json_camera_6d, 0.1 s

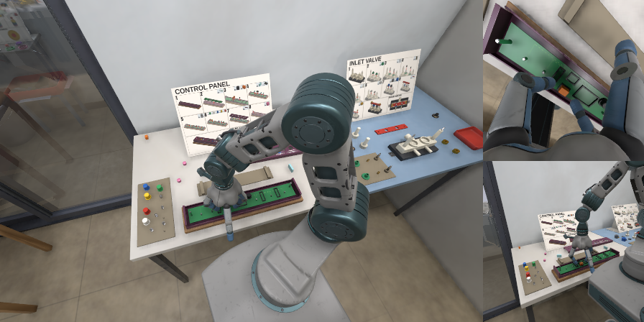R -54 161 755, 0 61 79, 99 -12 10, 46, tips 0 -33 157, 114 0 146, 0 31 158, -114 0 146. Base. Head -23 52. Camera 759, 0 -61 -79
{"arm": {"position": [-0.054, 0.161, 0.755], "rotation": [-0.160, -0.780, 0.605, 0.987, -0.124, 0.101], "gripper": 0.046, "thumb": [0.000, -0.033, 0.157], "index": [0.114, 0.000, 0.146], "middle": [0.000, 0.031, 0.158], "ring": [-0.114, 0.000, 0.146]}, "base": [0.000, 0.000, 0.000], "head": [-0.397, 0.915]}

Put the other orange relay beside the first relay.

{"arm": {"position": [-0.054, 0.155, 0.747], "rotation": [-0.160, -0.780, 0.605, 0.987, -0.124, 0.100], "gripper": 0.108, "thumb": [0.000, -0.067, 0.158], "index": [0.123, 0.000, 0.139], "middle": [0.000, 0.069, 0.158], "ring": [-0.123, 0.000, 0.139]}, "base": [0.000, 0.000, 0.000], "head": [-0.395, 0.915]}
